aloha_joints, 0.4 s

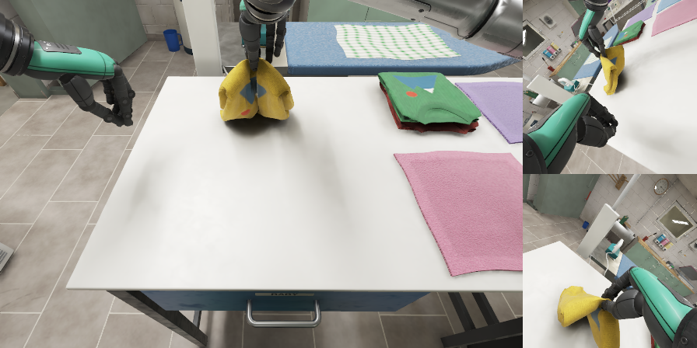R joints 102 23 -82 93 50 -80 67, 601 12 1065, 20 1 -98, 98 7 20, 0, tips 16 39 125, 23 52 126, 9 52 127, -12 47 121, -27 49 110. L joints 60 74 -38 117 93 -66 -9, 480 232 1024, 7 -5 -100, -69 72 -8, 0, tips 15 -43 123, 22 -52 126, 4 -49 125, -13 -51 121, -28 -53 109. Torso joints 234. Base. Head 0 42. Camera 141 0 1281, 64 0 -76, 0 -100 0
[1.047, 1.291, -0.663, 2.039, 1.630, -1.160, -0.150, 0.00, 0.015, -0.043, 0.123, 0.022, -0.052, 0.126, 0.004, -0.049, 0.125, -0.013, -0.051, 0.121, -0.028, -0.053, 0.109, 1.781, 0.402, -1.423, 1.631, 0.871, -1.393, 1.166, 0.00, 0.016, 0.039, 0.125, 0.023, 0.052, 0.126, 0.009, 0.052, 0.127, -0.012, 0.047, 0.121, -0.027, 0.049, 0.110, 0.234, 0.000, 0.000, 0.000, -0.002, 0.734]

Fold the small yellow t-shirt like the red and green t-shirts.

[1.047, 1.291, -0.663, 2.038, 1.630, -1.160, -0.150, 0.00, 0.015, -0.045, 0.122, 0.022, -0.050, 0.126, 0.004, -0.049, 0.125, -0.013, -0.051, 0.121, -0.028, -0.053, 0.109, 1.856, 0.370, -1.390, 1.561, 0.948, -1.445, 1.123, 0.00, 0.021, 0.080, 0.103, 0.018, 0.029, 0.115, 0.005, 0.039, 0.120, -0.013, 0.047, 0.122, -0.028, 0.049, 0.110, 0.234, 0.000, 0.000, 0.000, -0.003, 0.734]
